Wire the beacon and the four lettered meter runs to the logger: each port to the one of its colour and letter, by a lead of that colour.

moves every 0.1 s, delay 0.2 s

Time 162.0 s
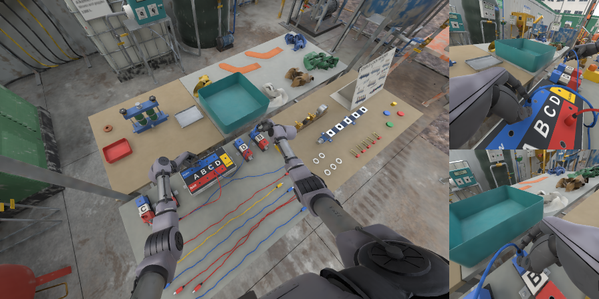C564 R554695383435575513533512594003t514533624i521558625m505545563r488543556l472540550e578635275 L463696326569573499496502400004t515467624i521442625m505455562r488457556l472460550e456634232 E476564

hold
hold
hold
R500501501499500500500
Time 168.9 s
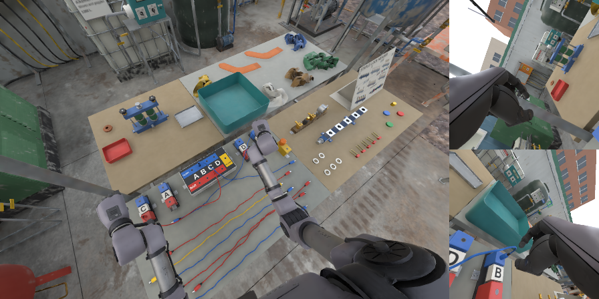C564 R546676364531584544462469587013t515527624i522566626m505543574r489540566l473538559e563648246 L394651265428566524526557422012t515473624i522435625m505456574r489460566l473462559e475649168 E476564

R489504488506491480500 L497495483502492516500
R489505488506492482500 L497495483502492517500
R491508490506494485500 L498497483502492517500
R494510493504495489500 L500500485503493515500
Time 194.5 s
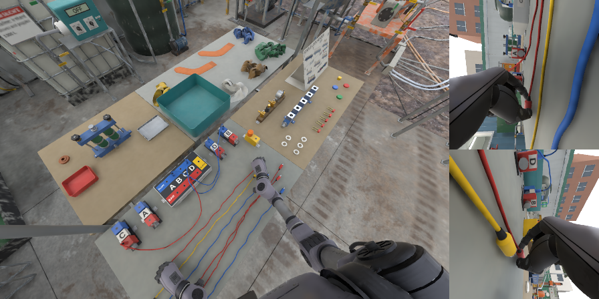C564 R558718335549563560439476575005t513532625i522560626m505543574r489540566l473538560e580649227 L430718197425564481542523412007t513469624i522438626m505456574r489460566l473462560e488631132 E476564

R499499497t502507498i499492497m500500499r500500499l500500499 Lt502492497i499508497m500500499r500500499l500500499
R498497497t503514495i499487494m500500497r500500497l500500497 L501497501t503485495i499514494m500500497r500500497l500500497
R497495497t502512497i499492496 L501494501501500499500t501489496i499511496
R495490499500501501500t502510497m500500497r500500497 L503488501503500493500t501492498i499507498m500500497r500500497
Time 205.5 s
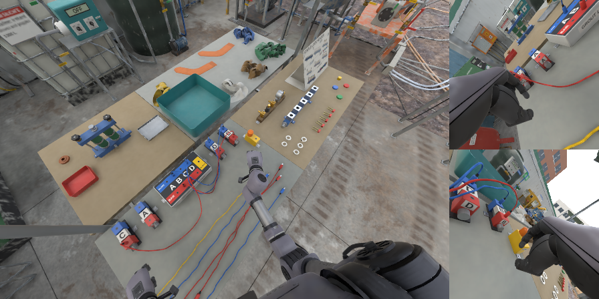C564 R540697330522587544477460589012t515527624i522565625m505544574r489540566l473538559e563650213 L427692197476596489572510431012t515473624i522435626m505457574r489460566l473462559e496618122 E476564

R507513474504487482500 L505518456488493516500
R507513476503487483500 L508521455487493517500
R507514476503487483500 L510523454486492519500
R506514477503488484500 L512524457487492519500
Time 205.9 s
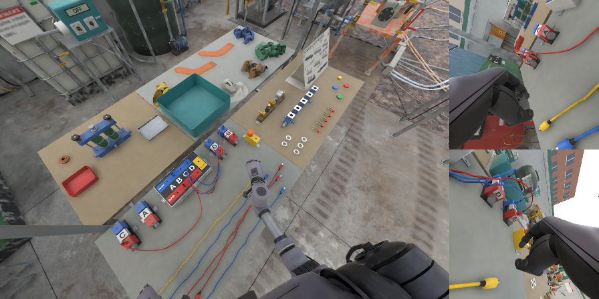C564 R544703319536575555449466579012t515527624i522565625m505544574r489540566l473538559e571648206 L429700175456583467576516437012t515473624i522435626m505457574r489460566l473462559e496613118 E476564

R507513480503489485500 L512523463488494516500
R505513484502491488500 L509521474491496512500
R503512488501493491500 L507517483494497509500
R501508494 L504510492
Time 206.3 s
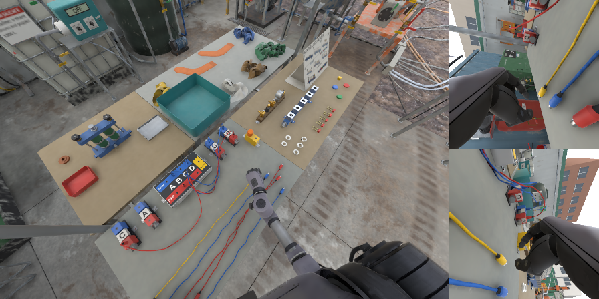C564 R546707312542566563434475570012t515527624i522565625m505544574r489540566l473538559e579646202 L433707162443567452577522440012t515473624i522435626m505457574r489460566l473462559e497617122 E476564

L501504497499499501500
R500500501500500500500
hold
B501500499
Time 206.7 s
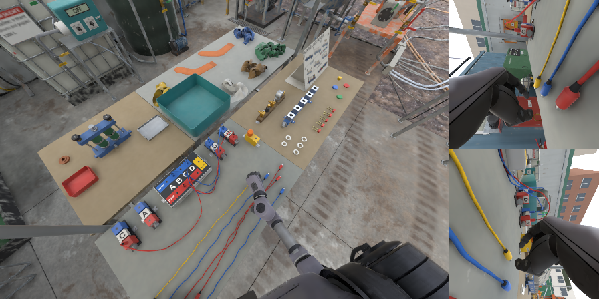C564 R547709310542564564431477568012t515527624i522565625m505544574r489540566l473538559e580646202 L433710160441564450577524441012t515473624i522435626m505457574r489460566l473462559e497619124 E476564

R500500500 B507504490
R500500500 B517510477
B524514469
B522512474
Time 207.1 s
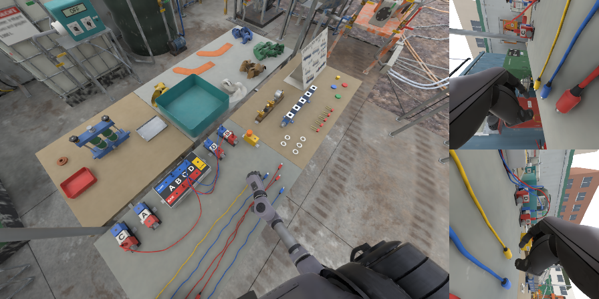C564 R547709310542564564431477568012t515527624i522565625m505544574r489540566l473538559e580646202 L434710159442564450577524441012t515473624i522435626m505457574r489460566l473462559e496619124 E476564

L500500501
hold
hold
hold
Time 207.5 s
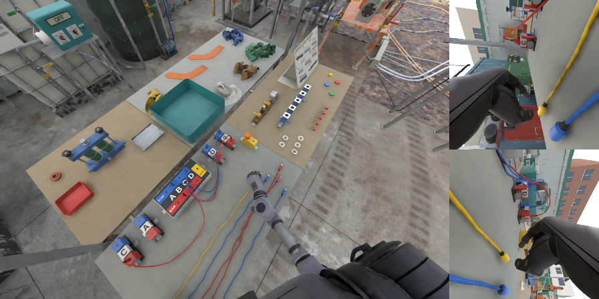C564 R547709310542564564431477568012t515527624i522565625m505544574r489540566l473538559e580646202 L433710160442564450577524441012t515473624i522435626m505457574r489460566l473462559e497619124 E476564

hold
hold
hold
hold
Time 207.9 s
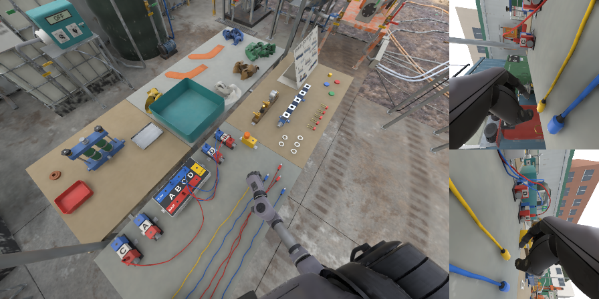C564 R547709310542564564431477568012t515527624i522565625m505544574r489540566l473538559e580646202 L434710160442564450577524441012t515473624i522435626m505457574r489460566l473462559e497619124 E476564

E501500
E514503
E540509
E570515
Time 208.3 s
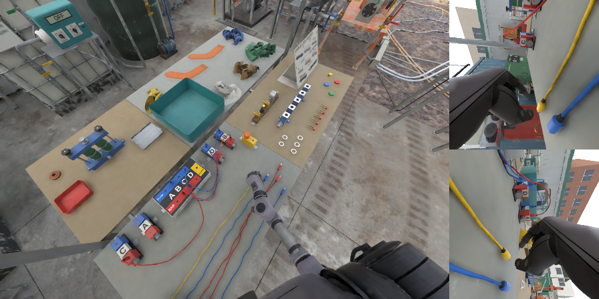C564 R547709310543564564431477569012t515527624i522565625m505544574r489540566l473538559e580646201 L433710160441564450577524440012t515473624i522435626m505457574r489460566l473462559e496619124 E477564

E587519
E582518
E556513
hold
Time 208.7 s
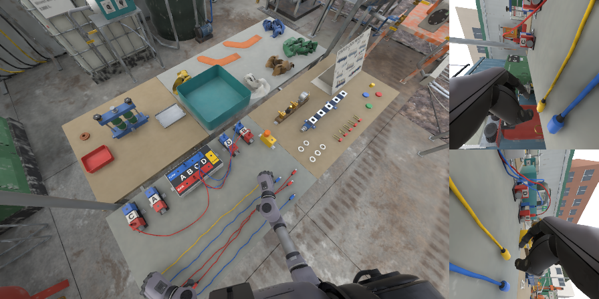C568 R569708294560564548455477586012t515527624i522565625m505544574r489540566l473538559e567645181 L415709185429564470555524420012t515473624i522435626m505457574r489460566l473462559e464618132 E494567

hold
hold
hold
hold
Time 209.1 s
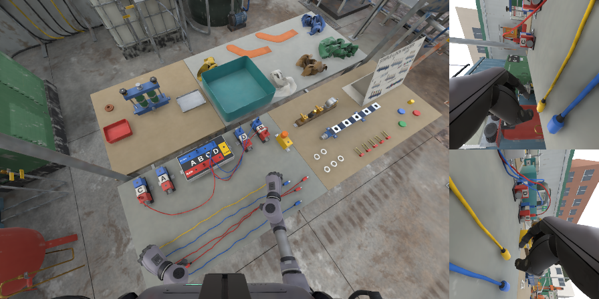C569 R575707287565564542464477590012t515527624i522565625m505544574r489540566l473538559e562644175 L410708195427564478547524415012t515473624i522435626m505457574r489460566l473462559e454618137 E500569

hold
R500508500 L500507500
R500515500 L500514500
R500518501 L500517500
R499517500 L500515500499501500500
R499514500 L499512500
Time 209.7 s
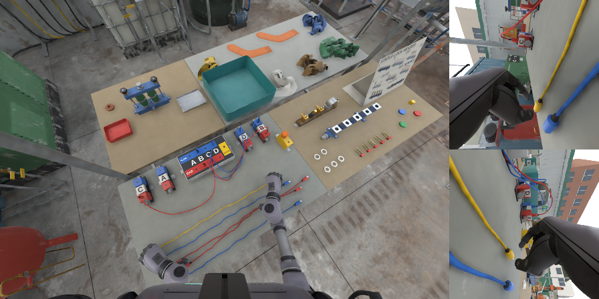C569 R575712288565564542464477590012t515527624i522565625m505544574r489540566l473538559e563645177 L410713195426564478547524415012t515473624i522435626m505457574r489460566l473462559e453620139 E500569

R500509500 L499508500500500500500
L500505500
R500503499500500501500t502499500
R500502499
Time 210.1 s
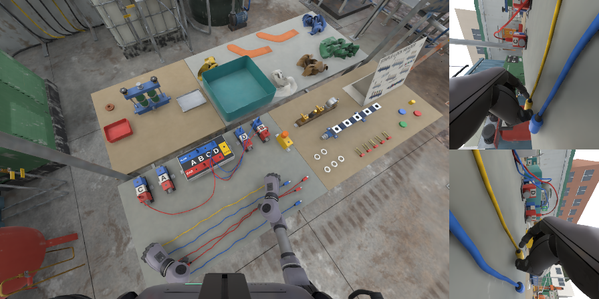C569 R574716288565563542464477590012t513528624i522565625m505544574r489540566l473538559e563645179 L410716195426564478546524414011t513472624i522435626m505457574r489460566l473462559e452623141 E500569

Rt504498501 Lt504502501
Rt504500501i500499500 Lt504500501i500502500
R500501499t503503501i500496500 L500500500t503496501i500505500
R500500499t503504500
Rt503505500i500496500 L499500500t502495500i499506500
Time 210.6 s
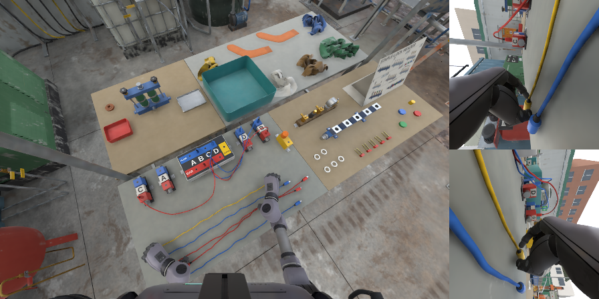C569 R574716288565564542464477590011t512528624i522565625m505544574r489540566l473538559e563645179 L410716195426564477546523414010t512472624i522436626m505457574r489460566l473462559e453623141 E500569

Rt502505500i499496500 Lt502494500i499506500
R499500500t502504500i500496500 L500499501t502494500i499506500
R498499499t502502500i500496500 L502499501t502495499i499505498
R497497499t502506498i500494498 L502497501t503488496i499512495m500500497r500500497l500500498
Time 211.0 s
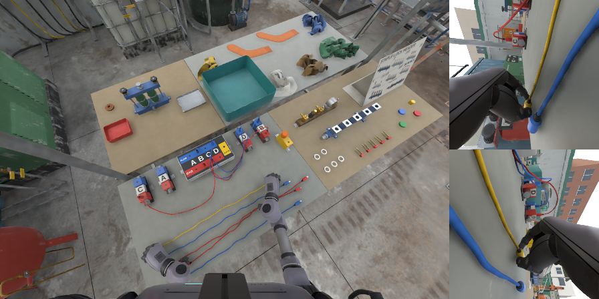C569 R574716287564564542464477590004t514533624i522560626m505544574r489540566l473538559e563645179 L410716195426564478546523415004t513468625i521441627m505457574r489460566l473462559e452622141 E500569

R497495499t502513496i499488495m500500497r500500497l500500497 L502494502500500499500t502487495
R499492500501501500500t501509497i500492497 L503490507499501494500t502490497i499509497m500500497r500500497l500500497
R500490501501502501500t501510497i499491497m500500497r500500497 L505486513497503487500m500500497r500500497
R501488503501503504500m500500497r500500497l500500498 L508485518496506479500m500500497r500500497l500500498
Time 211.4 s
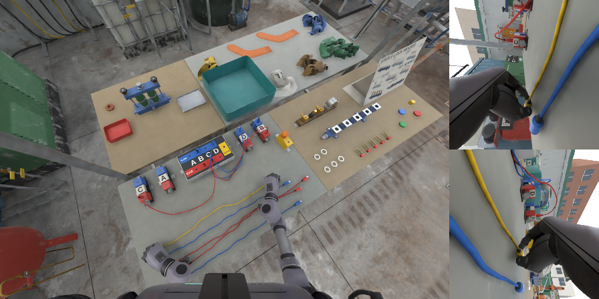C569 R573715287564564542464477590003t514534624i521559625m505544573r489540564l473538558e562645178 L411714196427565478547523414002t513467624i521442626m505457572r489460563l473462558e453621139 E500569

R502487505501503506500m500500497l500500498 L512485521496508474500m500500497l500500498
R504487507502505508500m500500497r500500497l500500498 L514487520496508474500t503490497i499510496m500500497r500500497l500500498
R505487510502506509500 L515488519497508475500t503491497i500509496m500500497l500500498
R505488511502507510500m500500497r500501497l500501498 L514490516498508478500t503490497i499510496m500500497r500499497l500499498
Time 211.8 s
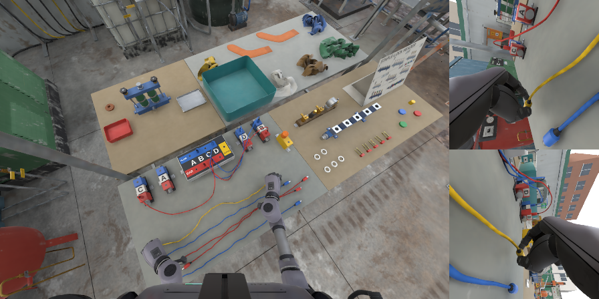C569 R574710288562567540470473591002t513534624i521559625m505544569r489540561l473538555e561645177 L416709203448583479543504410002t513467624i521442626m505457568r489460560l473462555e453613133 E500569

R505488511503507511500 L513491513498507481500t503487496i499511496m500500497l500499498
R506489511503507511500 L513492511498506482500t503485495i499513495r500499498l500499498
R507490512503507511500t503509498m500500497r500501498l500501498 L514492511498506482500t504483495i499515494m500499498r500499499
R506491512502507511500 L515492512498507482500t504481494i499517493r500499499l500499499
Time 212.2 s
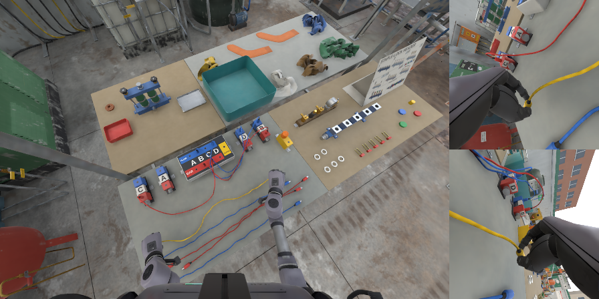C569 R576705292555575537483466593002t513534624i521559625m505544566r488541558l473539553e559645179 L422705210473594480532489406002t513467624i521443625m505457564r488459557l473461553e454611132 E500569

R506492511502507511500 L518491513498508480500t505480493i499519491m500499499r500498499l500499499
R507492511502507510500 L521490514498509477500
R507492511503508511500 L523489516498510475500
R506492512503507511500 L525488517497510474500
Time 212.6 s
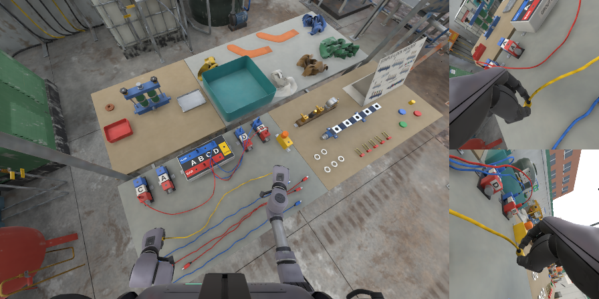C569 R579701298544583535500461592002t514534624i521559625m505544563r488542556l472540551e558646182 L431701216501598479516479403001t511466624i521443625m505455563r488457556l472460551e448612132 E500569

R507492512502507511500 L527488518497511473500
R508492513502507511500 L529487518498511472500
R508493512502507512500 L529487519498511472500
R508492512503507512500m500501500r500501500l500501500 L530487519497511473500
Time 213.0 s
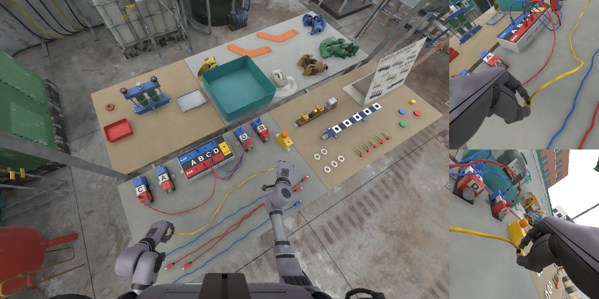C569 R581699303534588533516460590002t514534624i521559625m505544563r488542556l472540551e558647186 L444696223533591474492475403001t511466624i521443625m505455563r488457556l472460551e427615137 E500569

R509492513503508512500 L532487521497511473500
R509492514502508512500 L535486522498511472500
R509493514502507512500 L536485524498511472500
R509493513502507512500 L539484527498511472500
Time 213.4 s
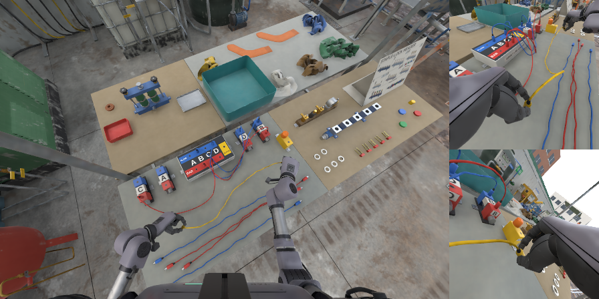C569 R584696307523591534530460587003t514534624i521559625m505545563r488543556l472541551e559648191 L456690230556575465470479407001t511466624i521443625m505455563r488457556l472460551e413622150 E500569

R510493513502508512500 L541484530499512472500
R510492514502508513500 L544483534499512472500t507480493
R510493514502507513500 L544482537499511474500
R510493514503507513500 L545482541499510477500
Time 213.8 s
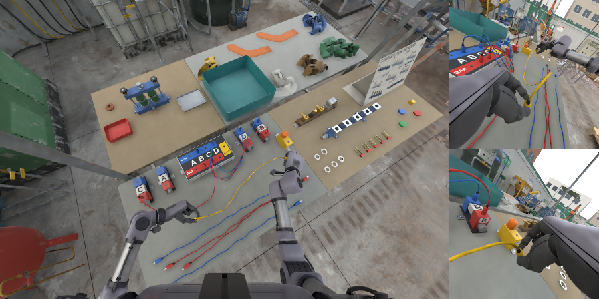C569 R587693313510593535546465581003t514534624i521559625m505545563r488543556l472541551e562649197 L474683240574549454450495414001t511466624i521443625m505455563r488457556l472460551e421637167 E500569

R509493514503508514500 L546482545500510479500
R510493514502508514500 L544483549500508483500
R509494515502507513500 L539484552501506488500
R509495514502507513500 L533487555501504495500
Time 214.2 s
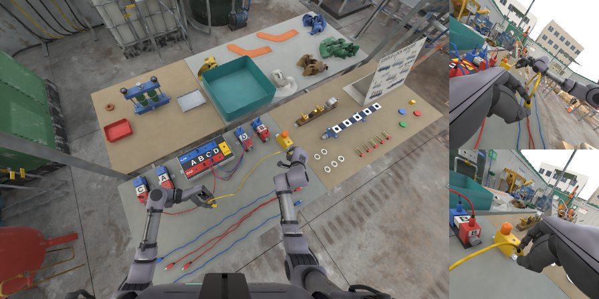C569 R590691319495592538561472575003t514534624i521559625m505545563r488543556l472541551e567649202 L492674257578524442439513422002t512466624i521443625m505455563r488457556l472460551e441648191 E500569

R509495513502507514500 L528489559502502500500
R510494514502507514500 L521493563503499505500
R509496514502507513500 L514497563503497510500
R508497514502507514500 L506502564504494516500
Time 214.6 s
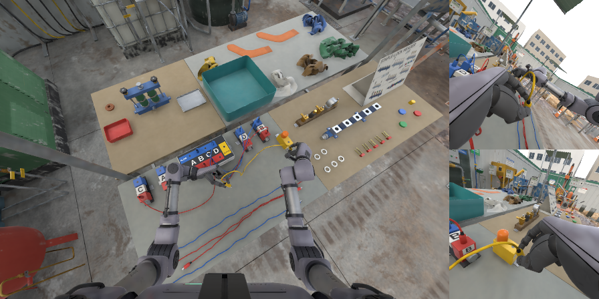C569 R594688325482589542572483567003t514534624i521559625m505545563r488543556l472541551e572648208 L505669280576520439436519426002t512466624i521443625m505455563r488457556l472460551e452648216 E500569

R509497514502507514500 L500506563504493520500
R510499514501506513500 L494511560504491523500
R509501513501506513500 L490516558504491525500
R508503513502506513500 L486522553504490526500
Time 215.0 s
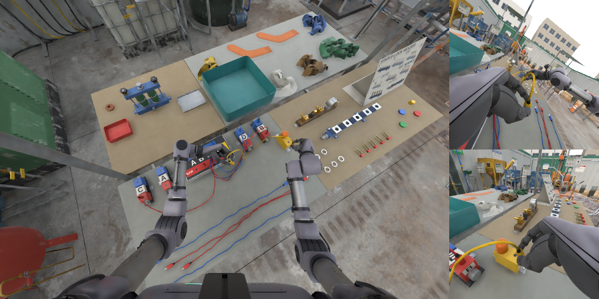C569 R597687331469583547580497559003t514534624i521559625m505545563r488543556l472541551e577646214 L507671306574539445438508422002t512466624i521443625m505455563r488457556l472460551e456642237 E500569

R507506511502506512500 L485527547503491525500
R505509510501505509500 L485531538503492522500
R503510507500503506500 L487531529502494517500
R501510504500501503500 L491528517502496511500t508480493
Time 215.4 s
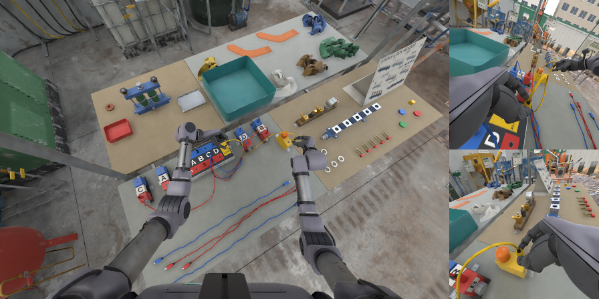C569 R599688336459575551584510553003t514534624i521559625m505545563r488543556l472541551e579645219 L501681328562565456448491415002t512466624i521443625m505455563r488457556l472460551e459633251 E500569

R500509501 L495522508501497506500
R500506501 L497514503
L499506501t507483494i499515494
L500502501t505489497i499510497
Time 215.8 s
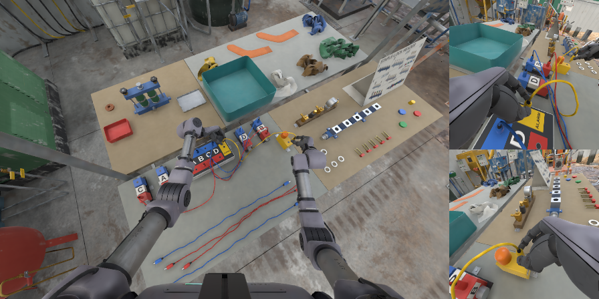C569 R600692338457574552585513551003t514534624i521559625m505545563r488543556l472541551e579645221 L498692335555573460454486412002t513466624i521443625m505455563r488457556l472460551e459629256 E500569

Lt505490497i499508497
R500500499500501501500 Lt504491497
Lt503491497
R500500500500500500500
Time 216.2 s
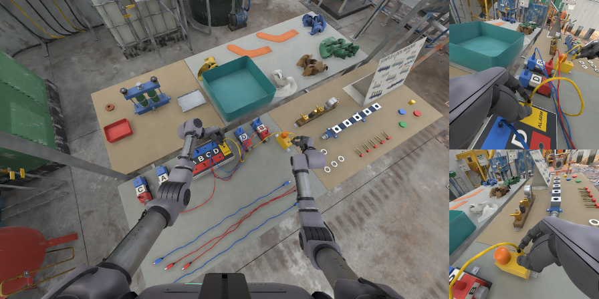C569 R600692338457574552585514551003t514534624i521559625m505545563r488543556l472541551e579645221 L498692335555573460454486412003t515467624i521442626m505455563r488457556l472460551e459629257 E500569

hold
hold
R498502502499500501500 L501502498504500499500
R496504503498500503500 L502504496508500498500t501490497
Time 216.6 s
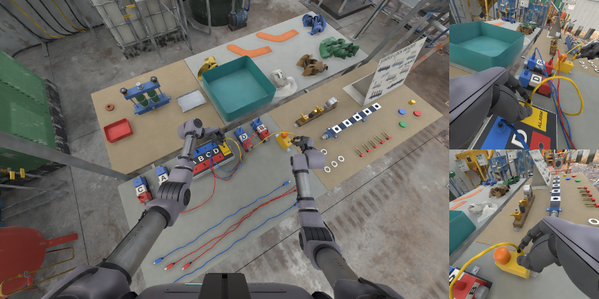C569 R600692338457574552585514551003t514534624i521559625m505545563r488543556l472541551e579645221 L498692335555573460454486412003t515467624i521442625m505455563r488457556l472460551e459629257 E500569

R495506503 L503506495509500498500
R497507501498500502500 L502506497507500499500
R498506501499500501500 L501506498
R500504501 L501505500501500499500
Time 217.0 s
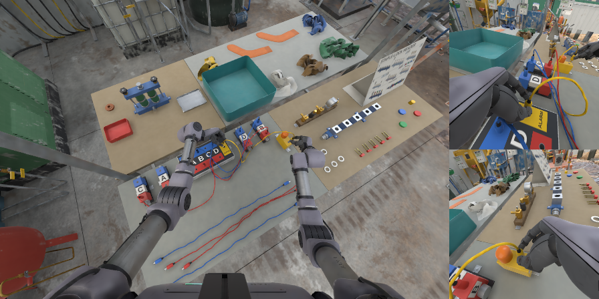C569 R598694339455573551585517551003t514534624i521559625m505545563r488543556l472541551e578644223 L499694334556576467454496411003t514467624i521442625m505455563r488457556l472460551e459633252 E500569

R500504500 L500505500
R500504500 L499504500
R500504500 L500505499
R500505499 L500505499
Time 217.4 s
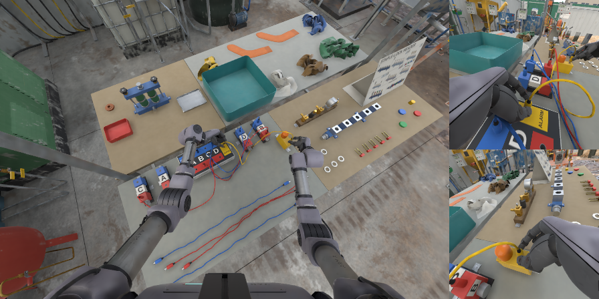C569 R598696339454573550584518551003t514534624i521559625m505545563r488543556l472541551e578644224 L499696334557576469454498411003t514467624i521442625m505455563r488457556l472460551e459633252 E500569

R499506498 L500506498t502488497i499511496
R499507497t501511497i499489496 L499506497t502486496i499513495
Rt501513496i499487495 Lt502484495i499515494
Rt501515495i499485494 Lt503482494i499516493
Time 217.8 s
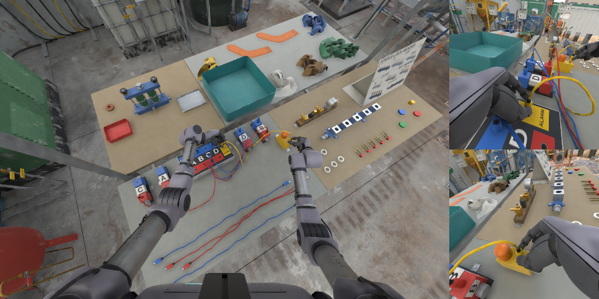C569 R598697339454573551584517551003t515534624i521559625m505545563r488543556l472541551e577644224 L499698333557576469454498411003t514467624i521442625m505455563r488457556l472460551e459633252 E500569

Rt501517494i498484493 Lt503480493i499518492
R499505498t502519493i499482493 Li498519492
Rt502520493i498481492 L500503498
Lt503480493
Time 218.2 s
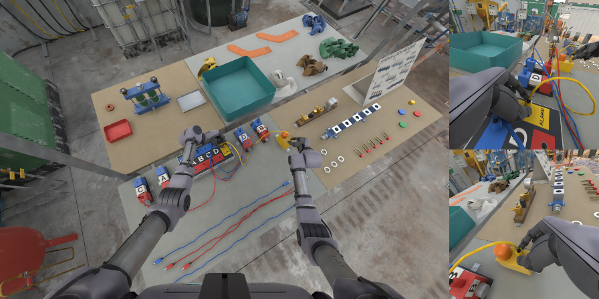C569 R598697339454573551584517551002t513534624i521558625m505545563r488543556l472541551e577644224 L499698333557576469454498411002t514467624i521443625m505455563r488457556l472460551e459633252 E500569

Rt503520493
hold
R500503498501500501500
R500502499502500502500
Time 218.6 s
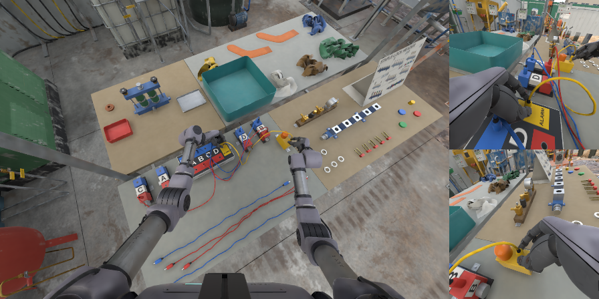C569 R598697339454573551584517551002t513534624i521558625m505545563r488543556l472541551e577644224 L499698333557576469454498411002t514467624i521443625m505455563r488457556l472460551e459633252 E500569

R501503499502500501500
R500505499
R500507498
R499508497
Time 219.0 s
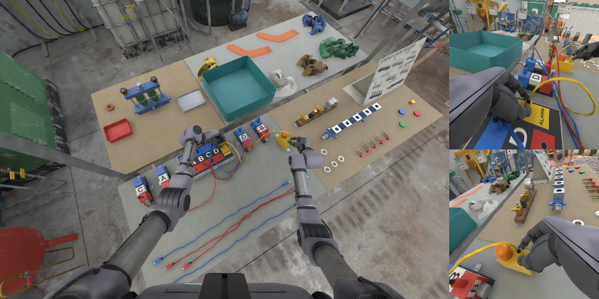C569 R598697339453571553584517551002t513534624i521558625m505545563r488543556l472541551e578644223 L499698333557576469454498411002t513467624i521443625m505455563r488457556l472460551e459633252 E500569

R499508497
hold
hold
hold
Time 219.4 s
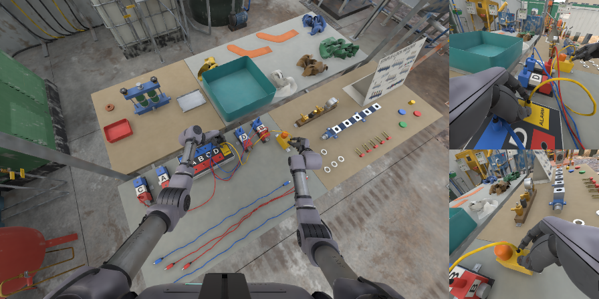C569 R598698339453571553584517551002t513534624i521558625m505545563r488543556l472541551e577645223 L499698333557576469454498411002t513467624i521443625m505455563r488457556l472460551e459633252 E500569

R500505497499500501500t505529487i498474486 L502503498500500503500t505471488i498527486
R501504497499500502500t506532485i498471484 L503504497500500506500t506468485i498530483
R500508495t506533485 L502507494500500505500t506467485
R499512494i498471484 L500511492
R498515493t507532485 L498514491
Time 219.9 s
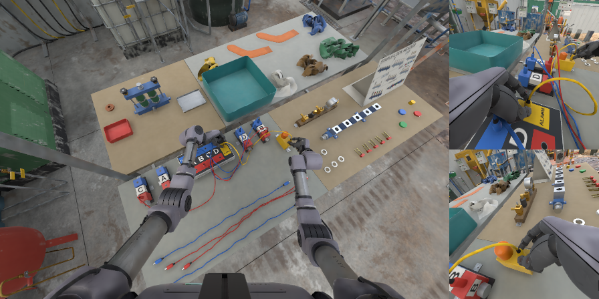C569 R598698339452570553584519551001t512535624i521557625m505545563r488543556l472541551e578644223 L499698333553579469454496411001t513466624i521444625m505455563r488457556l472460551e461633251 E500569

R498517493499500500500 L499516491i498530483
R498517493 L499515491
L499514492
R499508496 L500508495
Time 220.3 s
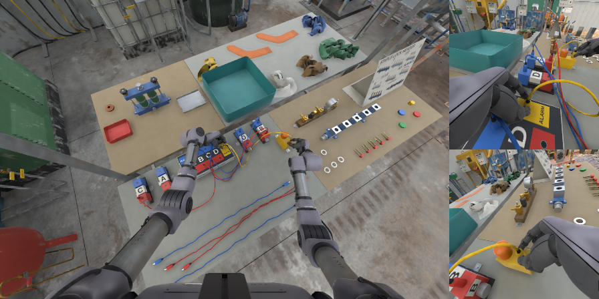C569 R598699339452569554584518552001t512535624i521557625m505545563r488543556l472541551e578645222 L499700333553579470454497411001t512465623i521443625m505455563r488457556l472460551e460633250 E500569

R501502498 L500502498
R501501499 L501502499
hold
L500502499
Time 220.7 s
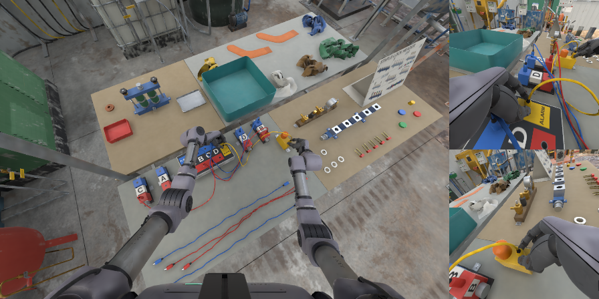C569 R598699339452570553584519551001t511535624i521557625m505545563r488543556l472541551e578644224 L499699333553579469454496411001t512465623i521443625m505455563r488457556l472460551e461632252 E500569

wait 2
R500500500500500500500t506525490i498477489 L500501500t507468486
R500499500t502509497i499492497 L500499500t506477491i498522489m500500502r500501502l500501502
R500498500t500499500i500500499 L500498500t504494498i499505497m500502507r500501505l501502505
R501496499i500501500 L499496501t504506501i501493500m500501507r500503508l501502506
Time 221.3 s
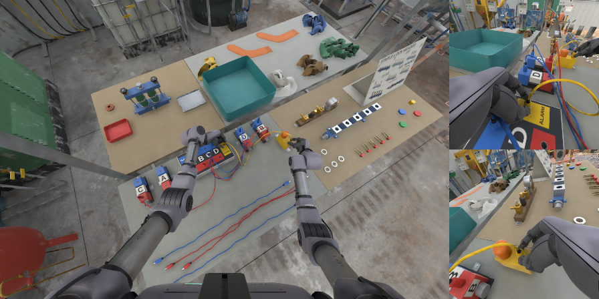C569 R598699339452570553584519551001t510535624i521557625m505545563r488543556l472541551e578644224 L500699333553579469454495411001t511465623i521443625m505455563r488457556l472460551e461632252 E500569

R505490495t500499500 L494488505t504508501i501491500m500500506r500501507l500502506
R510482491t501499500 L489479510t504509501i501491501m500500506r500501505l500500504
R512472488t500497500i500502500 L487470511t501505501i500495501r500501503
R512466486t502493500i500507500m500499505r500498504l500498503 L485463512501499500500t500501500i500499500m500500503
